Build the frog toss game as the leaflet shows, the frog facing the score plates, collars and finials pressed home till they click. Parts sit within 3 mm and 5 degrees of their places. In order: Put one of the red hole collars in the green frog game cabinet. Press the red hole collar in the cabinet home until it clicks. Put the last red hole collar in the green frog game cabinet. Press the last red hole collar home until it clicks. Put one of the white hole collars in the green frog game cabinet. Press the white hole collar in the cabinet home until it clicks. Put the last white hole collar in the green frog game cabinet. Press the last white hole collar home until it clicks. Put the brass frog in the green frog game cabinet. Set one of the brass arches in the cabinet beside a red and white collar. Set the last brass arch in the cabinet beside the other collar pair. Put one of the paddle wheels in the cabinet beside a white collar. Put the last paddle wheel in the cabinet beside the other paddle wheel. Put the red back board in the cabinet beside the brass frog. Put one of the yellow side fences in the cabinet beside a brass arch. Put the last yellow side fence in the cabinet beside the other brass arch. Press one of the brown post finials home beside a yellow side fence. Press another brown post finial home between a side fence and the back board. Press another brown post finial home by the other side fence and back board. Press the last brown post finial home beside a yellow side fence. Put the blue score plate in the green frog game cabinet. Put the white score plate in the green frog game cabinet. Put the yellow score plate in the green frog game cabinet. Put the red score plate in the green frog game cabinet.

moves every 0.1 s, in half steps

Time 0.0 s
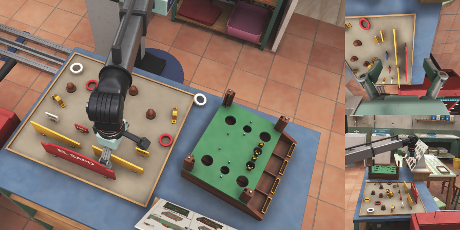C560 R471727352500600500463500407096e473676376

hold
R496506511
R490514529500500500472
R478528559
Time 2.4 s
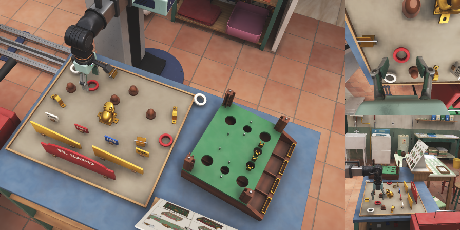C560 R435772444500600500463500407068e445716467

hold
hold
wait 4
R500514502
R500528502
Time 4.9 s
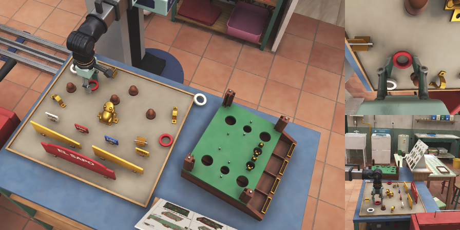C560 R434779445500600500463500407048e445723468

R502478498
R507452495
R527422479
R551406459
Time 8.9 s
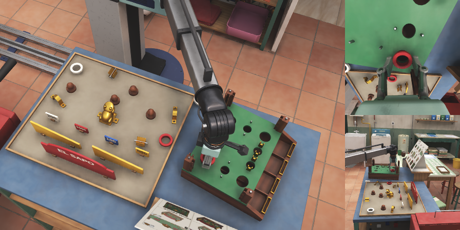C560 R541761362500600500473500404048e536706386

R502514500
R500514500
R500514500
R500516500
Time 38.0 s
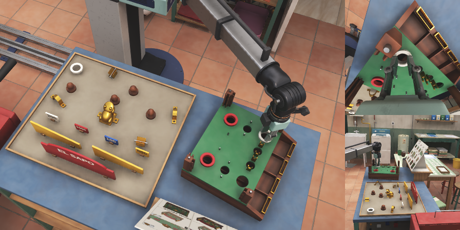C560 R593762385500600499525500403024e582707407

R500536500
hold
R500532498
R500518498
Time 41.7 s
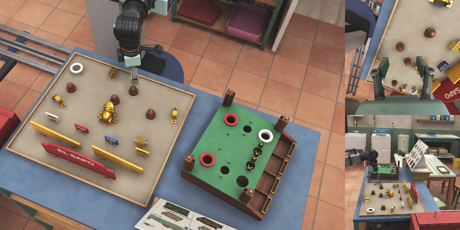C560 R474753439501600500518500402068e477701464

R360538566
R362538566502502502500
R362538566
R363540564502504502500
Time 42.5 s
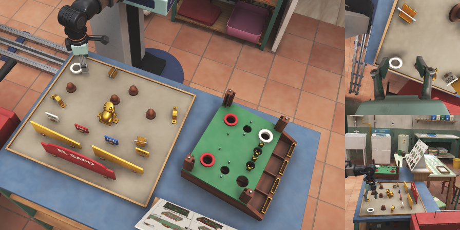C560 R429766460501600500515500401068e439712482

R440526527
R458520518
R473516511
R485512505
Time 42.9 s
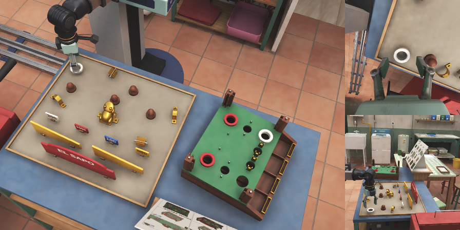C560 R417771465500600500514500401068e432716486

R493508503
hold
hold
hold
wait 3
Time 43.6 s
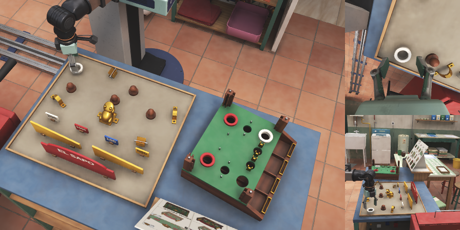C560 R417772466500600500514500401068e431717486

R500514500
R498528500
R498534500
R498530498
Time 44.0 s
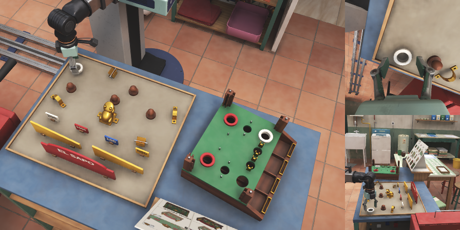C560 R416776466500600500514500401068e431720486

R500524500
R500518500
R500512500
hold
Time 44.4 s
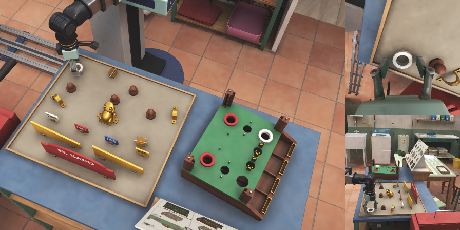C560 R416779465500600500514500401068e431722486

hold
R500500500500500500469
hold
hold
hold
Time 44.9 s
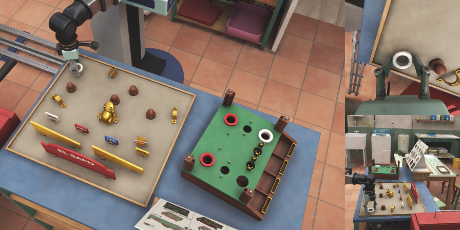C560 R416780465500600500514500401047e431723486

hold
hold
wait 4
R505478497
R514456491
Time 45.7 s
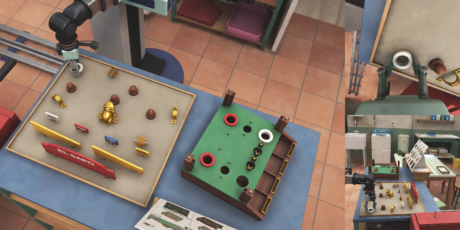C560 R417779465500600500514500401048e431722486

R539436467500496500500
R568430444500492500500
R593434423500488498500
R607442413500486498500
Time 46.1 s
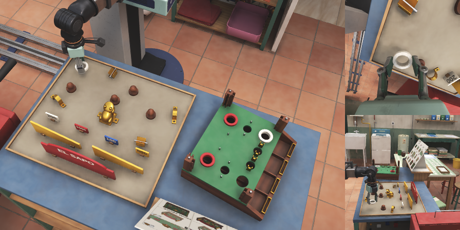C560 R424768459499600500517500401048e439712479

R614450407500486498500
R619458403500486500500
R622462402498486498500
R622466402498486498500
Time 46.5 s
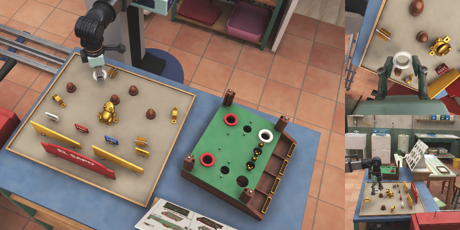C560 R445760443499600501525501403048e456706464

R620468401498486498500
R622470402500486500500
R622472402500484500500
R622474402500484498500
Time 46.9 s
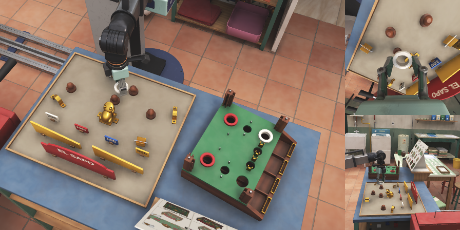C560 R469753423499600500535501406048e474701447

R622476402498484498500
R622476400498486498500
R622476400498486500500
R622478400500486500500
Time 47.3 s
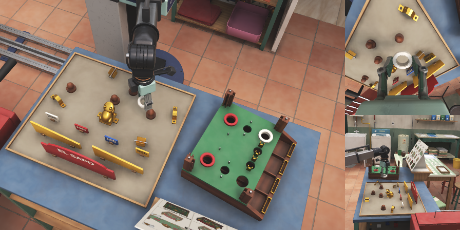C560 R491749406500600500543500410048e492697430

R622480402500486498500
R622482402500486498500
R622484400498486498500
R624486400498484500500
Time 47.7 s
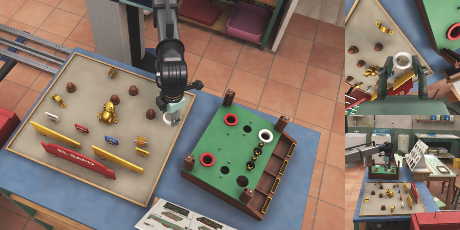C560 R513745389500600500551501414048e510693413

R624488400500484500500
R624490400500484500500
R622494400500486498500
R622500400498486498500
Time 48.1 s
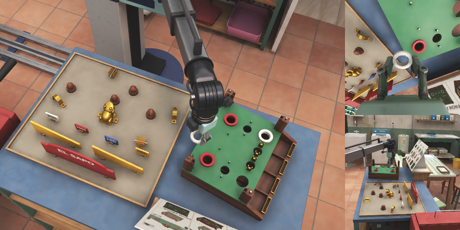C560 R535744371500600501559501419048e530691395

R622508402498486498500
R622516402498486500500
R617532405500486500500
R607544413500486500500
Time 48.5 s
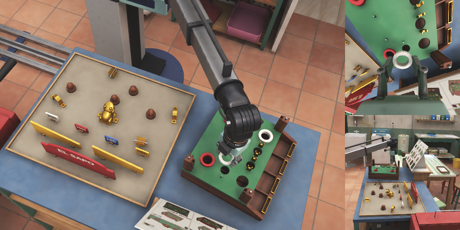C560 R556746354500600500566500425048e550693377

R583554433500490500500
R556558454498494500500
R531552476498496498500
R515542489
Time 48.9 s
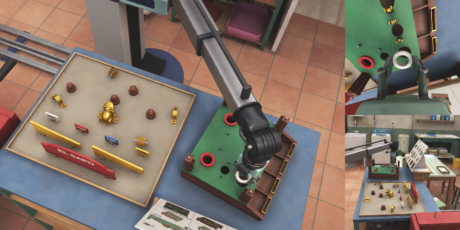C560 R568756344500600500569500428048e561702368

R507530495
R502522498500500500500
R500512500
hold
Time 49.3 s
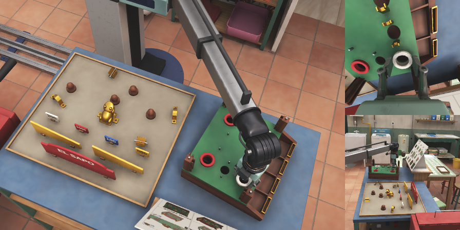C560 R569760344500600500570500428048e561706367

hold
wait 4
R500504500
R500508500
R500514500
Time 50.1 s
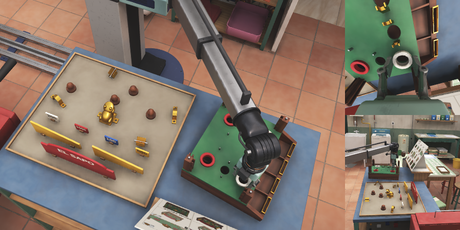C560 R569761344500600500570500428048e561706367

R500514500
R500514500
R500512500
hold
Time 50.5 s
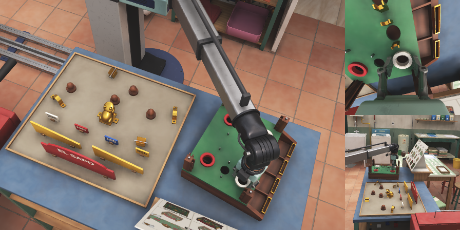C560 R569764344500600500570500428048e561708367

R500506500500500500515
hold
hold
hold
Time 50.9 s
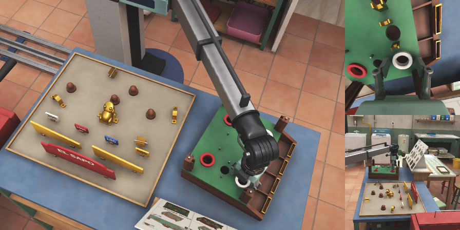C560 R569764344500600500570500428063e561709367

R500498500
R500492500
R502484500
R502480500
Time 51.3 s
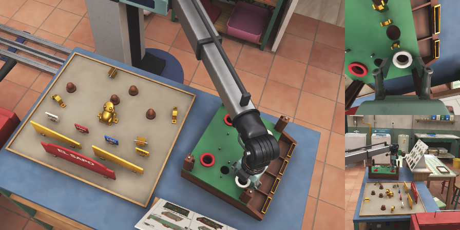C560 R569763344500600500570500428063e561708367

R502480500
R500486500
hold
hold
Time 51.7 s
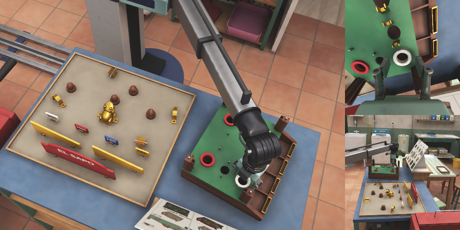C560 R569760344500600500570500428063e561706367

R500498500500500500462
hold
R500500500
hold
hold
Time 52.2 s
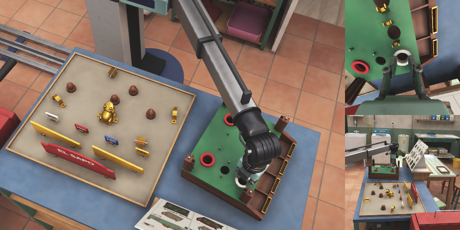C560 R569760344500600500570500428030e561706367

hold
hold
R500504500
R500508500
R500510500
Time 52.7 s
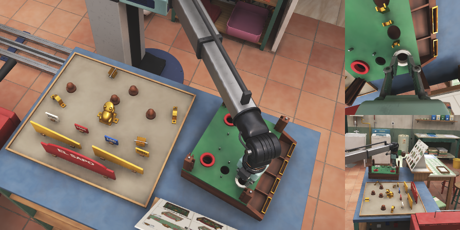C560 R569761344500600500570500428025e561706367

R500512500
R500516500
R500524500
R500532500
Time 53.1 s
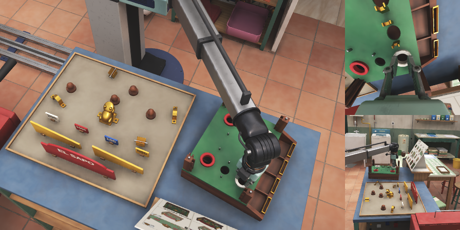C560 R569762344500600500570499428025e561707367

R500538500
R500540500
R500536500502500500497
R500520498
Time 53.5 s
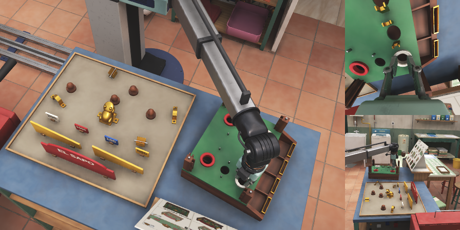C560 R569762344501600499570499428026e561708367

R500504498
R500500500
hold
R500500500
hold
